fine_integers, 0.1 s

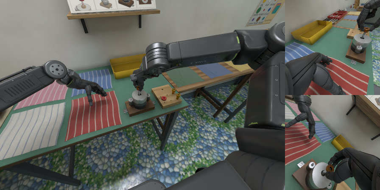R 485 -140 144, 0 2 -100, 99 15 0, 17, tips 13 24 104, 20 53 105, 5 54 105, -9 35 47, -18 35 43. L 536 51 85, -52 -23 -83, -72 63 28, 81, tips 13 10 103, 18 -89 104, 3 -90 105, -11 -90 102, -24 -88 86. Base. Head -20 45. Camera 130 -28 466, 66 -24 -71, -34 -94 0
48508,-13974,14406,-20353,-23716,-250,1664,1312,2388,10405,2045,5257,10531,538,5368,10518,-875,3530,4729,-1814,3465,4309,53614,5054,8451,11368,-22739,-369,8060,1262,1035,10330,1774,-8905,10425,337,-8955,10525,-1054,-9011,10210,-2366,-8789,8574,0,0,0,-3499,7844

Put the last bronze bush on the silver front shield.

48487,-14057,14041,-20356,-23719,-251,184,1377,3251,10169,1966,4821,10414,502,4954,10386,-893,3548,4710,-1777,3466,4300,53613,5075,8451,11368,-22738,-371,8060,1262,1035,10330,1773,-8905,10425,337,-8955,10525,-1055,-9011,10210,-2368,-8788,8574,1,9,0,-3488,7830
